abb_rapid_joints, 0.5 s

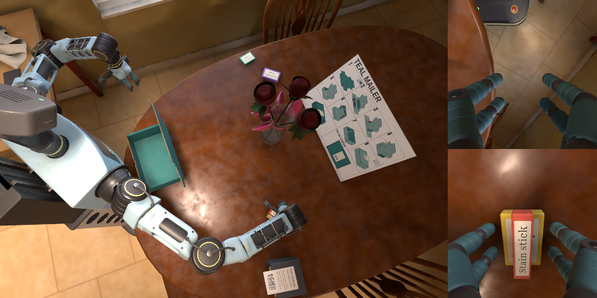R joints 46 92 -64 69 98 -74 -28, 347 -655 767, 0 0 -100, 100 7 0, 69, tips 18 -42 131, 19 42 131, -19 43 131, -19 -42 131. L joints 53 48 -46 128 79 -115 -22, 374 178 873, 0 0 -100, 0 100 0, 50, tips 19 33 131, 19 -33 131, -19 -33 131, -19 33 131. Torso joints 584. Base. Camera 194 -477 1825, 21 16 -96, 64 -77 1
T_ROB_R: MoveAbsJ [46.0,92.2,-64.3,69.3,98.0,-73.5,-27.9], vmax, fine, tool0;
T_ROB_R: g_MoveTo 68.6;
T_ROB_R: Set_thumb [18.2,-42.3,130.7];
T_ROB_R: Set_index [18.6,42.5,131.2];
T_ROB_R: Set_middle [-18.6,42.6,131.0];
T_ROB_R: Set_ring [-18.6,-42.3,130.8];
T_ROB_L: MoveAbsJ [53.3,48.1,-46.4,127.6,78.8,-115.1,-22.1], vmax, fine, tool0;
T_ROB_L: g_MoveTo 49.6;
T_ROB_L: Set_thumb [18.7,33.0,131.4];
T_ROB_L: Set_index [18.6,-32.8,131.0];
T_ROB_L: Set_middle [-18.6,-32.6,131.1];
T_ROB_L: Set_ring [-18.6,32.6,131.1];
Set_torso [583.9];
Set_base [0.0,0.0,0.0];

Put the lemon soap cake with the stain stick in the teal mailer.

T_ROB_R: MoveAbsJ [45.8,91.8,-64.4,68.8,98.0,-73.3,-28.4], vmax, fine, tool0;
T_ROB_R: g_MoveTo 33.4;
T_ROB_R: Set_thumb [18.3,-26.7,130.0];
T_ROB_R: Set_index [18.6,24.4,129.9];
T_ROB_R: Set_middle [-18.6,24.8,129.7];
T_ROB_R: Set_ring [-18.6,-24.9,129.5];
T_ROB_L: MoveAbsJ [53.3,48.0,-46.4,127.5,78.7,-115.1,-22.1], vmax, fine, tool0;
T_ROB_L: g_MoveTo 50.0;
T_ROB_L: Set_index [18.6,-33.1,131.0];
T_ROB_L: Set_middle [-18.6,-33.0,131.2];
T_ROB_L: Set_ring [-18.6,33.0,131.1];
